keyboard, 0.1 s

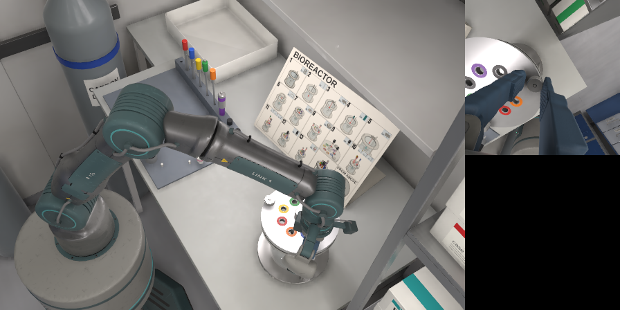R 180 1016 484, 0 100 0, -38 0 -92, 31. Base. Camera 1223, 0 80 60, 100 0 0

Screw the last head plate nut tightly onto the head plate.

> a1 w1 e6 x17
